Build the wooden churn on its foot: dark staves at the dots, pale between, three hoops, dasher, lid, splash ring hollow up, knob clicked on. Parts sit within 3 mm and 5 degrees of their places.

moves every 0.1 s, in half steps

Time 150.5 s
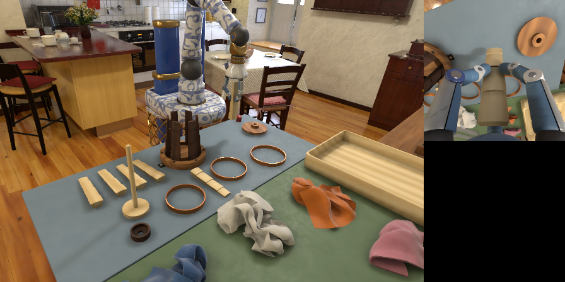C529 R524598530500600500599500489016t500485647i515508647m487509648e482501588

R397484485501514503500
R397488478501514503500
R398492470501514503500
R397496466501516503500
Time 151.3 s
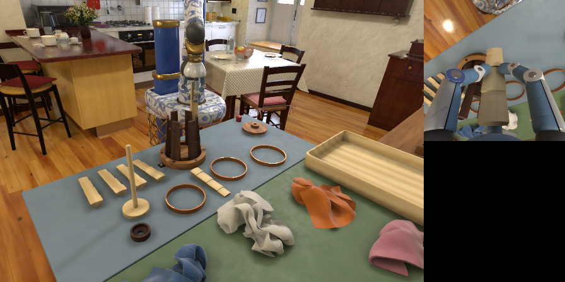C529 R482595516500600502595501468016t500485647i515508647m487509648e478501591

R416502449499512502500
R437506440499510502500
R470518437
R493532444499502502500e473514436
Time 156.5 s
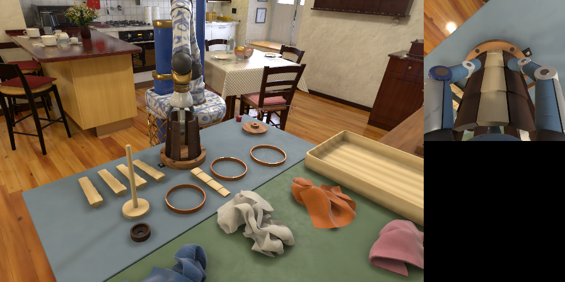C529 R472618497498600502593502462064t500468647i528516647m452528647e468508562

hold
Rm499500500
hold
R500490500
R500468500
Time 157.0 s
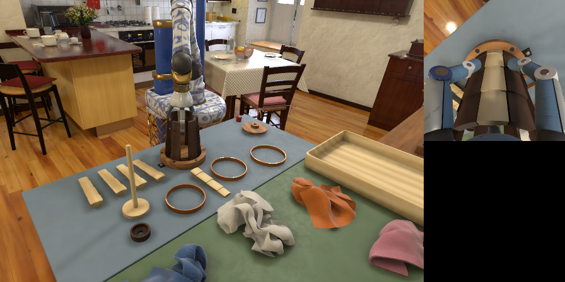C529 R472618497498600502593503462066t500468647i528516647m450529647e468508562

R500442500
R501416503
R492404499500508500500
R473408492500528500500
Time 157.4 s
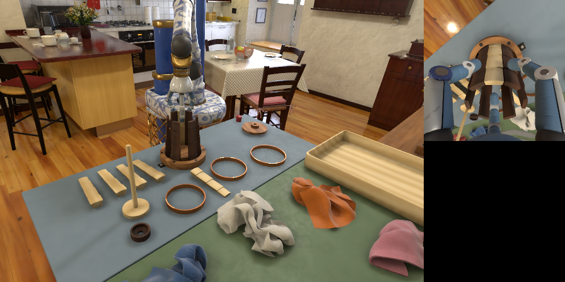C529 R472601497498600501592502460066t500468647i528516647m450529647e470505570

R451422484500550500500
R434442477498570499500
R424458474498580499500
R421466472498584499500
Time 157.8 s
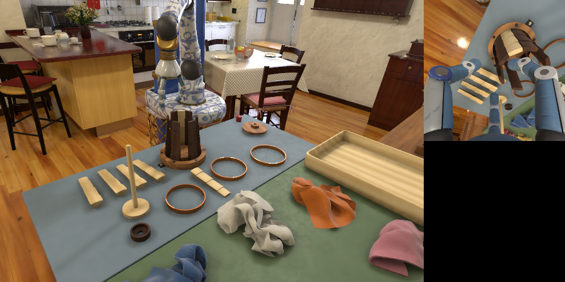C529 R459588492499600501564501423066t500468647i528516647m450529647e469505570

R428480471497584501500
R442504467497584501500
R455532462497582501500
R467558458497582503500
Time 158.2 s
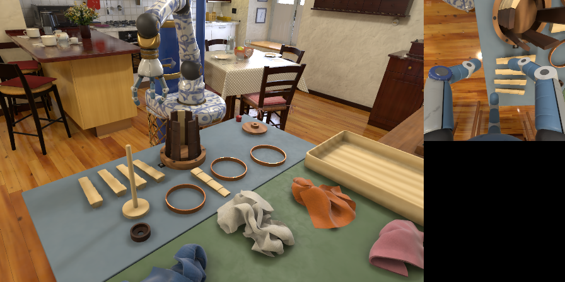C529 R446588485499600500507501400066t500468647i528516647m450529647e465508562

R476572457499582504500
R480578456499584504500
R480578456497582503500e490536443
R480578456497582503500
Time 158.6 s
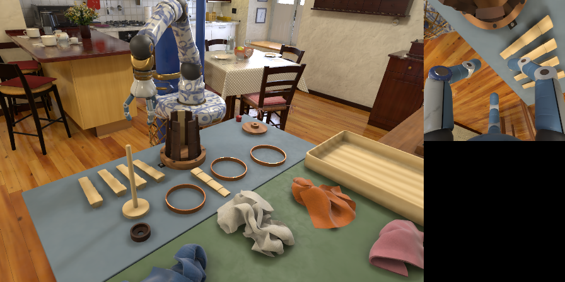C529 R441604476497600501448500415066t500468647i528516647m450529647e463515550

R478580457499582502500
R480578456499582502500
R481580459499574504500
R486586469499556504500
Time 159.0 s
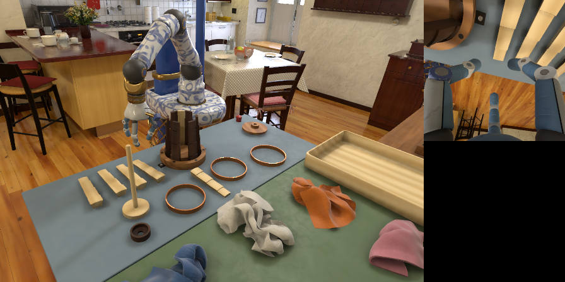C529 R436621467496600504409498459066t500468647i528516647m450529647e462527536

R492584482499536502500
R496566492
R501542498
R502520501498500499500
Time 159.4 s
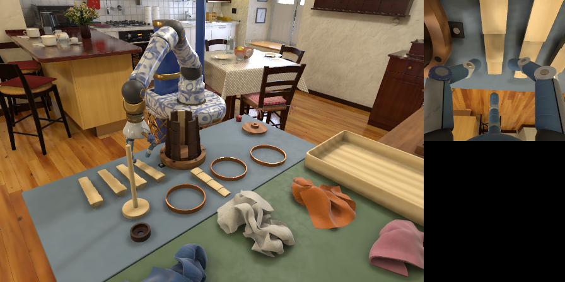C529 R435636464496600505403498474066t500468647i528516647m450529647e462534529

hold
hold
hold
R501514498500498500500
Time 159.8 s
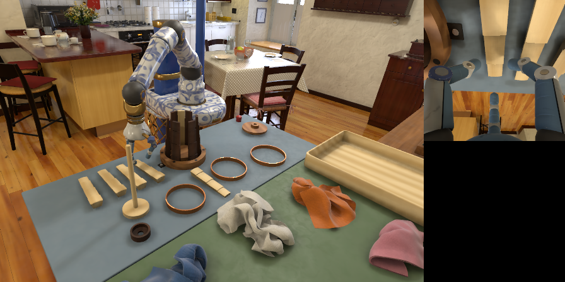C529 R435636464497600504403498475066t500468647i528516647m450529647e461534529

R501528498499496502500
R499532497
R500526500
R500516500
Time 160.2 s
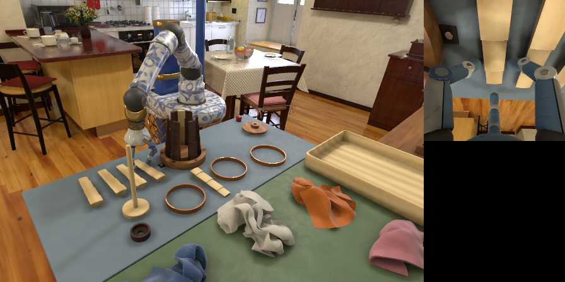C529 R435642464496600504404497473066t500468647i528516647m450529647e461537527

hold
hold
hold
Rt500507500i493496500
hold
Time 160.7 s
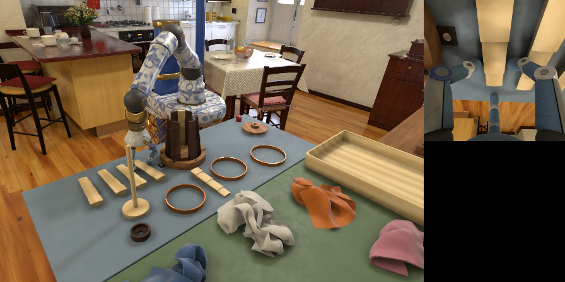C529 R435643464496600504404497473064t500469647i527516647m450529647e461537527

Rt500506500
hold
Rt500503500i497498499
Rt500504500i496497499
Rt500505499i495496498
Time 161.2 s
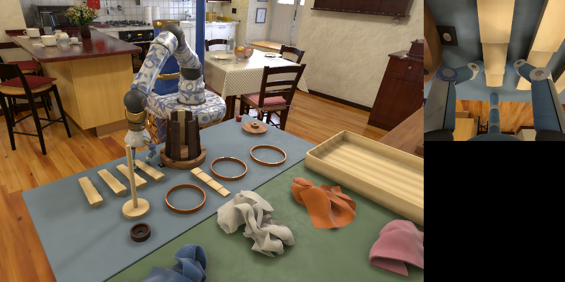C529 R435643464496600504404497473056t500475647i522514647m450529647e461537527

Rt500505499i494495498
Rt500505498i494494497
Ri494493497
hold
hold
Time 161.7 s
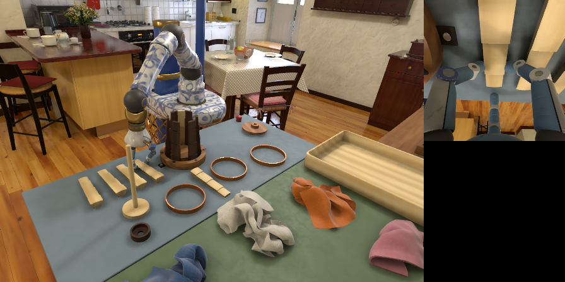C529 R435643464496600504404497473055t500476647i521513647m450529647e461537527

R497488501499500497500
R493476506497500497500
R489470513496500494500
R485468516494500493500
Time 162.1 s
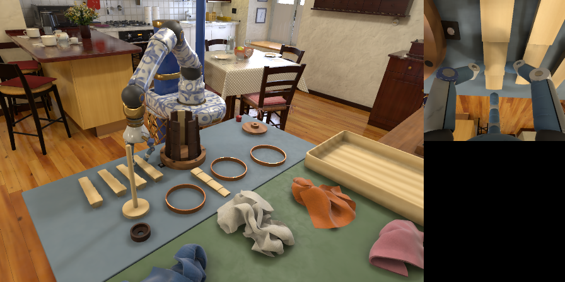C529 R434639465498600502404499473055t500476647i521513647m450529647e460534530

R480466518491500490500
R479468522488500487500
R476470523489500489500
R480472520489500489500
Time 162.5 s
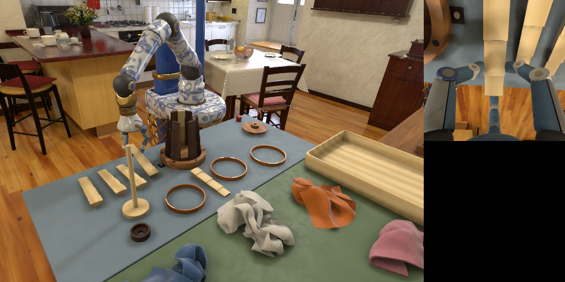C529 R430632469506600494404504473055t500476647i521513647m450529647e455528537

R483472517490500488500
R484474515488500487500
R489474511488500487500
R496474505489498489500e477486528
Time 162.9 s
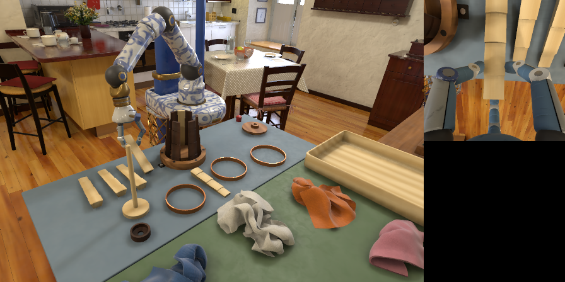C529 R427627472515598485404510473055t500476647i520513646m450529647e450523544

R503474499491498490500
R510474491493500491500
R518476481502502501500
R524478475513500511500
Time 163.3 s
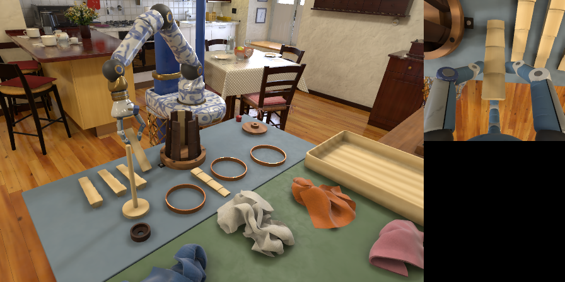C529 R429621470519596481405513472054t500476647i520513646m450529647e449522547

R531476469522500521500
R534476466526500527500
R537478465529500530500
R539482465529500530500
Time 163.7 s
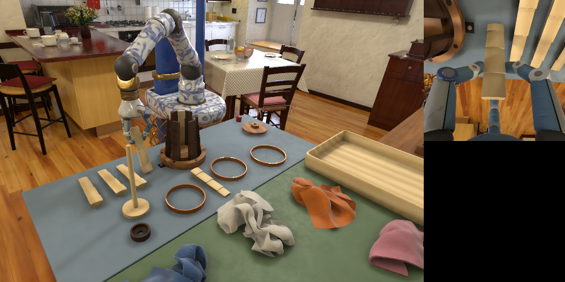C529 R435616464501600500404501473054t500476647i520513646m450529647e460526537

R537486465529500530500
R534490466527500530500
R532496467526500527500
R528502472523500524500
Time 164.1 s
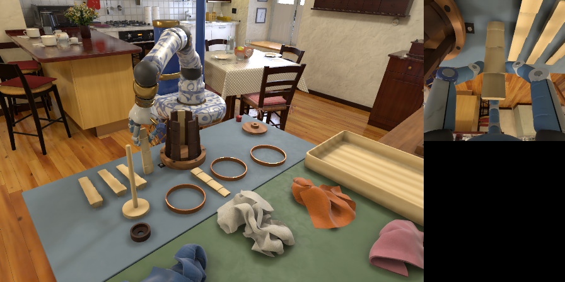C529 R442614457480596520405486471054t500476647i520512646m450529647e469540524

R516504485514500514500
hold
hold
hold
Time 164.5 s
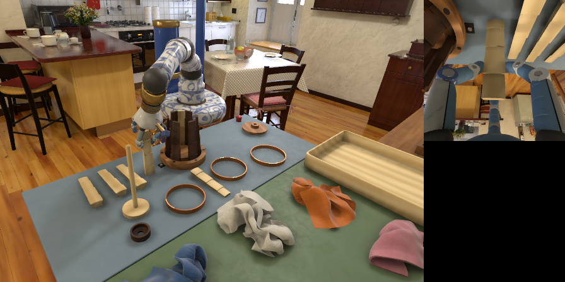C529 R444614455474593526406482470054t500476647i520512646m450529647e472548519

Rt500489500i509505500m508496500
Rt500481499i512507499m510495500
Rt500482498
Rt500492500i507504500
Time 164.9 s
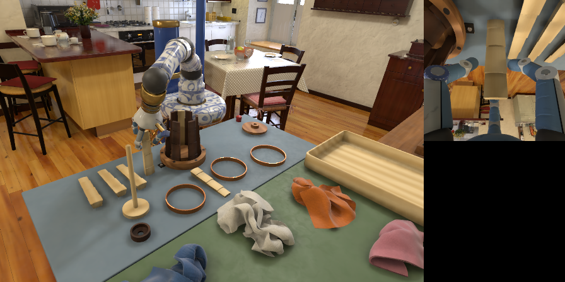C529 R444614455474593526406482470066t500460646i529518646m458525647e472548519

Rt500504501i501500501
Rt500507501i499499501
Rt500506500i498498501
Rt500503500
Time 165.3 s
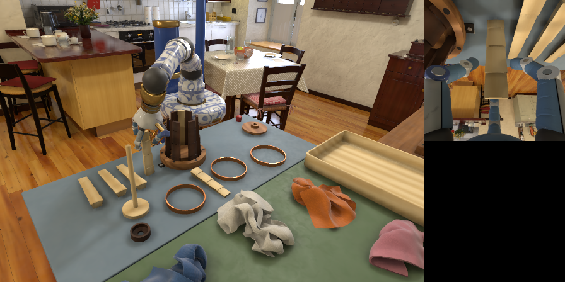C529 R444614455474593526406482470063t500464647i530518647m459524647e472548520

Ri499499500
Rt500501500
hold
hold
R503504499493500495500
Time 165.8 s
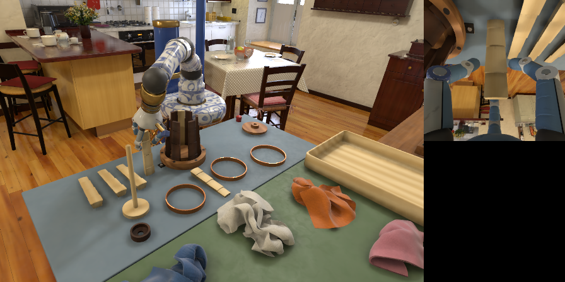C529 R444615455474593525406482470061t500466647i530517647m459524647e472548520

R503510497487502489500
R504514495481502482500
R504518491479502477500
R505518493477502476500
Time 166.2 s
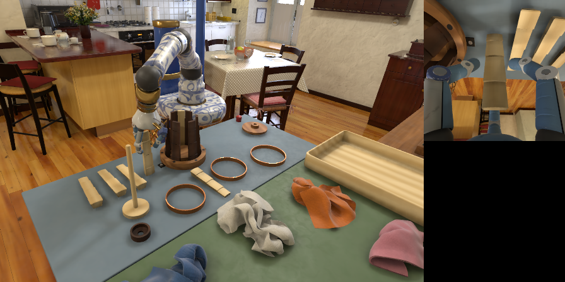C529 R445618453488598513404492474061t500466647i530517647m459524647e469541524

R505516493477500476500
R504512495481500482500
R501508496487502489500
R501504496492502493500
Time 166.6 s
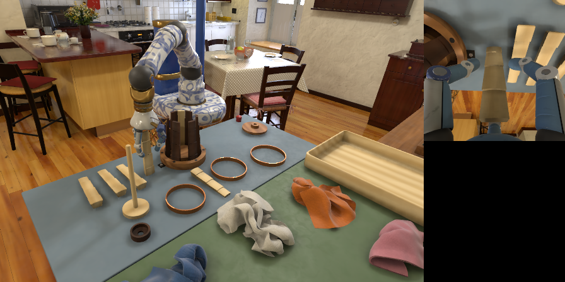C529 R446621452499600501403499475061t500466647i530517647m459524647e465535528

R500500500497500497500
hold
hold
R500500500t500510500i492495500m508495500
Rt500517500i490494501m511493502
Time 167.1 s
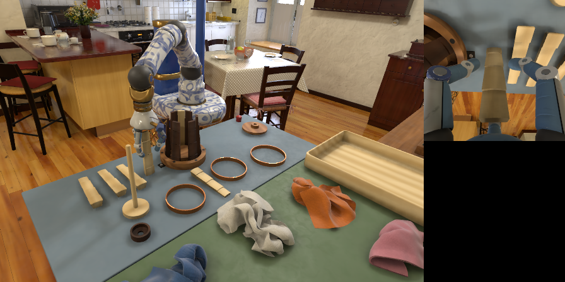C529 R446621452500600500403500475058t500468647i528516647m460523647e464535529

Rt500517500i489494501m510494503
Ri489494500m510494502
Rm513493500
Rm514492499
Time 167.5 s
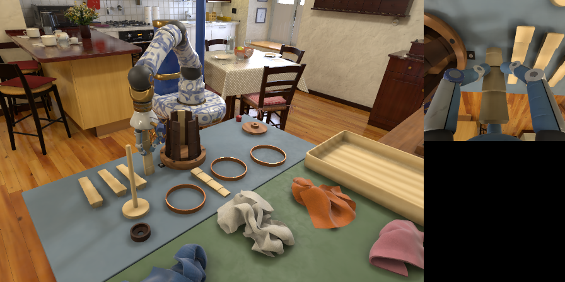C529 R446621452500600500403500475027t500484647i516509647m473515649e464535529

Rm514492497
Rm510494498
hold
Ri499500499m508495497
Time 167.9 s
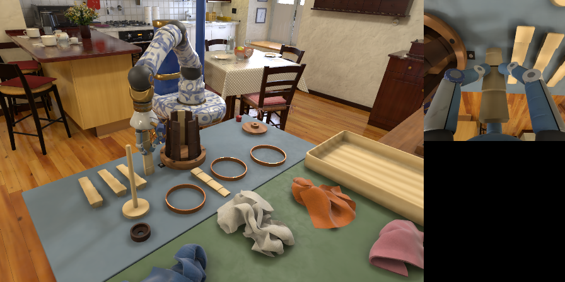C529 R446621452500600500403500475017t500484647i514508647m484509648e464535529

Rt500501500i498500499m512493496
Ri497500499m514491494
R500496500t500502499i495501498m516490492
R500476500t500504498i493502498m517489490
